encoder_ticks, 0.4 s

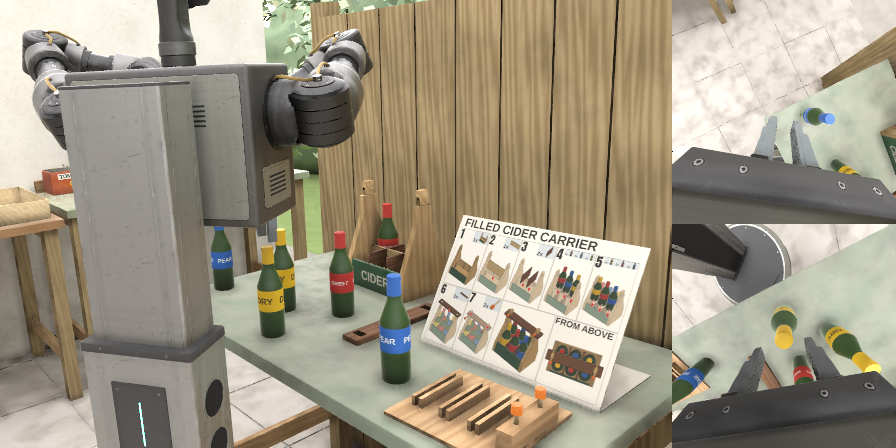R joints 107 -5 -107 135 -65 0 92, 296 -32 245, 0 0 -100, 70 71 0, 56. L joints 124 48 -121 126 -74 -7 4, 504 353 342, 36 12 -93, 33 -94 1, 20. Torso joints 774. Camera -957 -619 592, 92 31 -23, 31 -95 -5
3262,1990,831,3579,1304,2044,3090,56,3459,2590,666,3484,1207,1967,2092,20,774

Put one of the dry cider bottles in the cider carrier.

3230,1981,808,3572,1302,2001,3086,56,3458,2590,666,3483,1207,1967,2091,20,774
